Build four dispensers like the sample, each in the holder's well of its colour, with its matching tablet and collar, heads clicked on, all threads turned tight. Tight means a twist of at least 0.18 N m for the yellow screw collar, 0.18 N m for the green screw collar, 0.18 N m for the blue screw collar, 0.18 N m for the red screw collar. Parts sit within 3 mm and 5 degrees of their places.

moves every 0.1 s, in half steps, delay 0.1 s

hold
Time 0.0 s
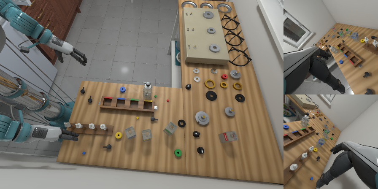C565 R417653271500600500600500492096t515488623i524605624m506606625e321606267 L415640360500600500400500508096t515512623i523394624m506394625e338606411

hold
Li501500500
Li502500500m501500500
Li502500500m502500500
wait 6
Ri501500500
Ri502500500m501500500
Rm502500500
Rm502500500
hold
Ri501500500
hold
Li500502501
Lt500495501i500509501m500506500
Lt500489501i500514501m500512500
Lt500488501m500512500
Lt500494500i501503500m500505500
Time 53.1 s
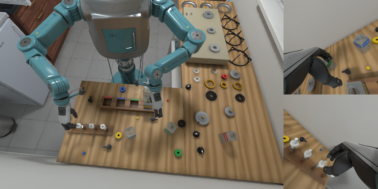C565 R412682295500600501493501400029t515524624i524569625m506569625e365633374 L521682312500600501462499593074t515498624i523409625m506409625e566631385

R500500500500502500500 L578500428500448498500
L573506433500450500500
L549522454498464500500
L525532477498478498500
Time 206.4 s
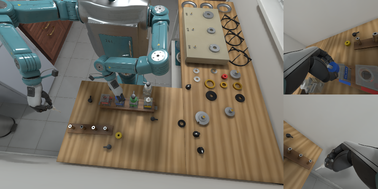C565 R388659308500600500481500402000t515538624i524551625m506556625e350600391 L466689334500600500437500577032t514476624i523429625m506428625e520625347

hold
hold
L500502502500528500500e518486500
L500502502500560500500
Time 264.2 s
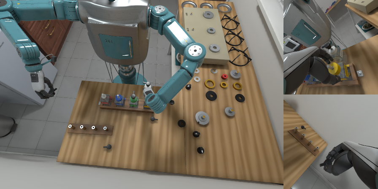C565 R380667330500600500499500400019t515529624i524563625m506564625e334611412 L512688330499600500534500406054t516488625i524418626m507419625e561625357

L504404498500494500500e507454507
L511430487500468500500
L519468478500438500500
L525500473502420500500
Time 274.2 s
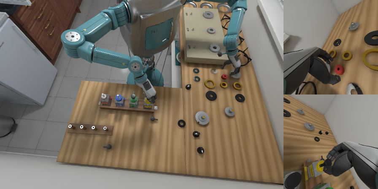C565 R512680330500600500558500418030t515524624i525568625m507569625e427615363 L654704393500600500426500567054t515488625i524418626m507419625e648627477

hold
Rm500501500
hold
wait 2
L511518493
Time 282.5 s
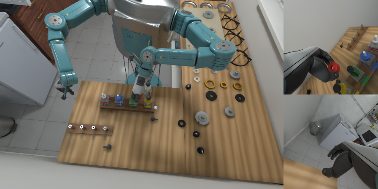C565 R388692343501600500407501537041t515518624i524575625m507575625e394622401 L497664326500600500532500595032t516477624i524430625m506431625e578608343

B509495436
B509495441
B508496447
B507497454
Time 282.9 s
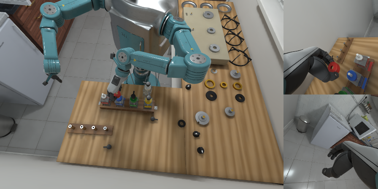C565 R363692368500600499418501557041t515518624i524575625m507575625e383622421 L465664328500600500552500586032t516477624i524430625m506431625e551608327

B506497461
B505498467
B503498475
B502499483
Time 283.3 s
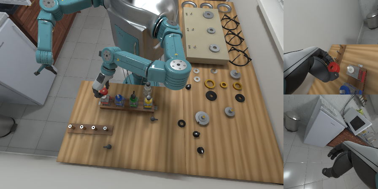C565 R352692383500600499425501566041t515518624i524575625m507575625e378622435 L449664331500600500561500579032t516477624i524430625m506431625e533608320

B501499491
hold
hold
hold
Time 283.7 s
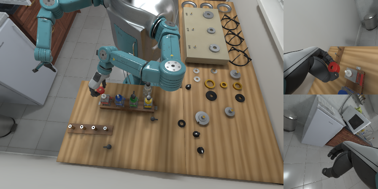C565 R350692387500600500427501568041t515518624i524575625m507575625e377622439 L446664333500600500563500577032t516477624i524430625m506431625e528608319

hold
hold
L500518500
L500538500
L498544500
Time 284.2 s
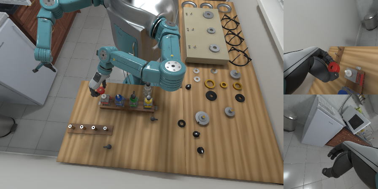C565 R350692387500600500427500568041t515518624i524575625m507575625e377622439 L446666333500600500563500577032t516477624i524430625m506431625e528609319

L498536502500502500500
L500522502
hold
hold
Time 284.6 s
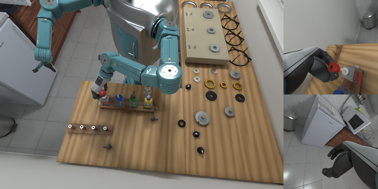C565 R350692387500600500427500568041t515518624i524575625m507575625e377622439 L446673333500600500564500577032t516477624i524430625m506431625e527613318

hold
hold
hold
L500498498
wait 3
Lt501474493
hold
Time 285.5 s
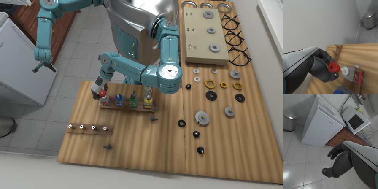C565 R350692387500600500427500568041t515518624i524575625m507575625e377622439 L446673332500600500564500577032t516477624i524430625m506431625e527613318

hold
L493516511
L486532520
L488542516
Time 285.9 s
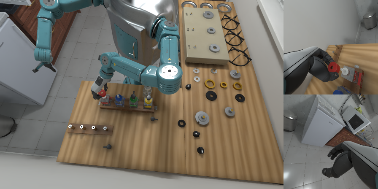C565 R350692387500600500427500568041t515518624i524575625m507575625e377622439 L446675333500600500564500577032t515477625i524430625m506430625e526613318

L495542505e486514500
L500536502
L500526502
L500514500
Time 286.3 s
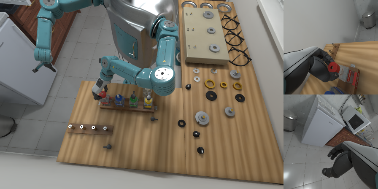C565 R350692387500600500427500568041t515518624i524575625m507575625e377622439 L444683335500600500564500577032t515477625i524430625m506430625e522617318

hold
hold
hold
L500508500t503474492
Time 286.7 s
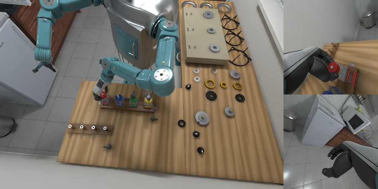C565 R350692387500600500427500568041t515518624i524575625m507575625e377622439 L444685335500600500564500577032t515477625i524430625m506430625e521618318

L500514500
L500516500
L500514500500496500500
L500510500500474500500
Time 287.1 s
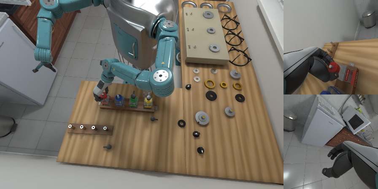C565 R350692387500600500427500568041t515518624i524575625m507575625e377622439 L444688335500600500564500577032t515477624i524430625m506430625e521619318

L500504500500450500500
L500500500498438500500e441508513
L500500500498436500500
L500500500500438500500
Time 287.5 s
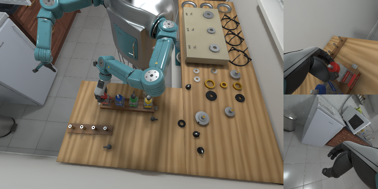C565 R350692387500600500427500568041t515518624i524575625m507575625e377622439 L444688335500600500531500595031t515477624i524430625m506430625e513621320

L500500500500438498500e446508519
L500500502500438498500e444484523
L500500502500442500500e450468524
L498502500500462500500
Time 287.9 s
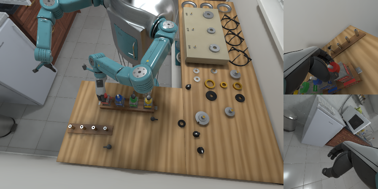C565 R350692387500600500427500568041t515518624i524575625m507575625e377623439 L444688335500600500485500599032t515477624i524430625m506430625e501622324

L500508498
hold
hold
hold
L500502500500530500500e513488494
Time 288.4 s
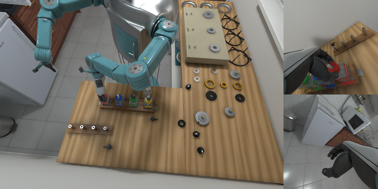C565 R350692387500600500427500568041t515518624i524575625m507575625e377622439 L444689335500600500474500597031t515477624i524430625m506430625e497620326

L500504500500562500500
L500504500500588500500e560476477
L500504500500604500500
L500504500500614500500
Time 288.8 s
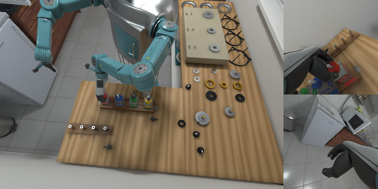C565 R350692387500600500427500568041t515518624i524575625m507575625e377622439 L444689335500600500513500599031t516477624i523430625m506431625e504616323

L500504500502616500500e604488478
L502504502502618500500
L502504502500612500500e576484495
L502504502500588502500
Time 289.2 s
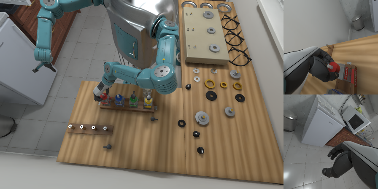C565 R350692387500600500427500568041t515518624i524575625m507575625e377622439 L444689335501600500583499556031t516477624i523430625m506430625e525613318

L500504502502564502500
Re498500500 L500504502502552500500e497464508
L502504502500548500500
L502504500500546500500e487476508
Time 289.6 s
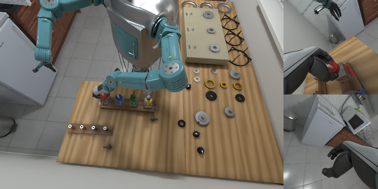C565 R350692387500600500427500568041t515518624i524575625m507575625e377622438 L444689336500600500599500511031t516477624i523430625m506430625e530608319

L500504498500546500500e502516496
L500504500500546500500e512550486
L502504500500546500500
L500504500502546500500
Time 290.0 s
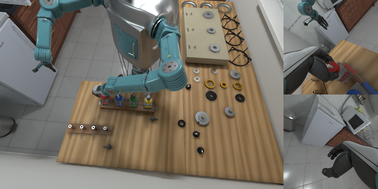C565 R350692387500600500427500568041t515518624i524575625m507575625e377622439 L444690335500600499596500473031t516477624i523430625m506430625e530609319

L500502502502552500500
L502504502500572500500
L502504502500592500500e450540502
L500504502500604500500
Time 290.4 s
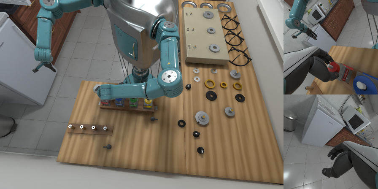C565 R351692387500600500427500568041t515518624i524575625m507575625e377622439 L444690335500600499577499436031t516477624i523430625m506430625e528620317

L500504502500612500500
L502504502500616500500e396520524
L502504500500616498500
L500504500500616498500e398504542
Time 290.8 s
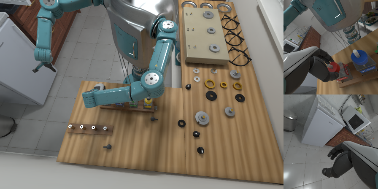C565 R350692387500600500427500568041t515518624i524575625m507575625e377622438 L444690335499600500507500400031t516477624i523430625m506431625e510626320

L500504502500614498500
L502504500500600498500
L502504500500580498500t500478494i499511498m500510497e455492529
L502504500498550500500t500491498i500505499m500504499
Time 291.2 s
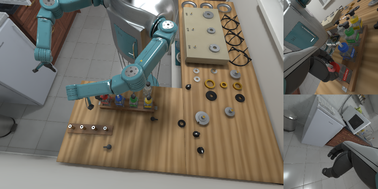C565 R350692387500600500427500568041t515518624i524575625m507575625e377622438 L444690336500600500433500426031t516477624i523430625m506431625e492627329

L502504500498524500500t500501500i500499500m500499500
L502504500500510500500t500501500m500499500
L500502500500506498500t500501500i500498500m500498500
L500502500t500501500i500497500m500498500
